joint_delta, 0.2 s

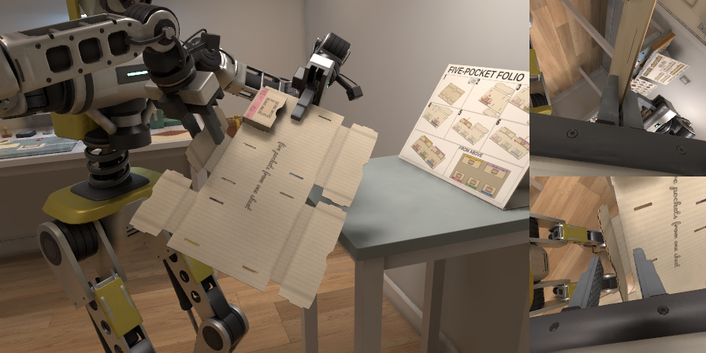R joints 96 46 -79 127 113 -69 -14, 303 -34 1025, -11 52 -84, 99 11 -6, 36. L joints 34 58 -18 119 -66 76 76, 375 146 1027, 5 -85 -53, 48 -44 76, 1. Torso joints 371. Camera 817 -555 1191, -57 75 -33, 81 59 -6

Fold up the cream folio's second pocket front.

R517517517490536478483500 L500500501501500500499499
